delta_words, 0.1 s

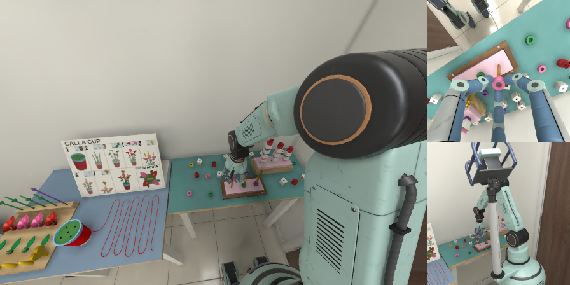R 94 599 352, 0 100 0, -60 0 80, 21, tips 0 -19 146, 17 9 146, -16 9 146. Base. Camera 1523, 0 72 69, 100 0 0

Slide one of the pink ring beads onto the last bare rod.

R down 13 close 15t500504498i495497498m506497497 B500500500
